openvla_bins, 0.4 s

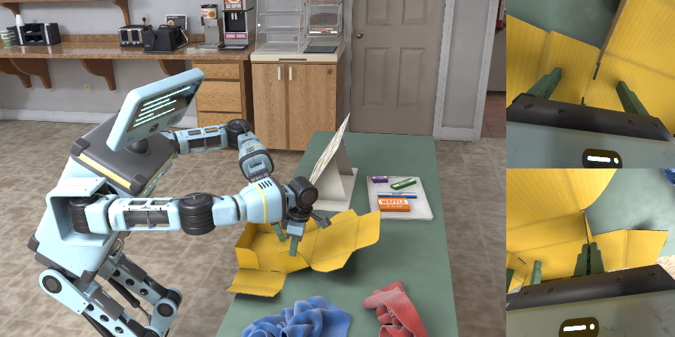R 122 253 1565, -10 90 43, -24 40 -89, 3. L 108 219 1817, 38 87 32, -15 40 -90, 100. Base. Camera 952, -5 -91 -40

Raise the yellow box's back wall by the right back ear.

127 128 128 129 127 129 11 128 128 128 128 128 128 231 128 128 128
